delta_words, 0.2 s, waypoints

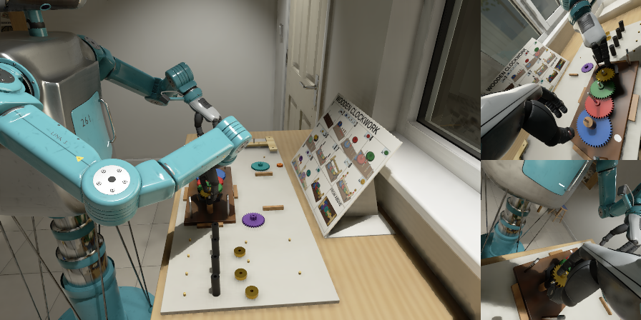R -89 475 749, 1 100 -1, -53 1 85, 17, tips 15 25 124, 16 69 125, 7 44 74. L -105 420 969, 0 100 0, -91 0 42, 30, tips 15 -24 124, 24 -69 125, 7 -70 125. Base. Camera 564, 0 45 89, 100 1 0

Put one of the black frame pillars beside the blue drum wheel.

R right 2 up 15 near 16 cw 4 close 1t500500500i500500500m500500500 L right 7 down 1 near 51 cw 4 open 1t500500500i500500500m500500500 B500500500
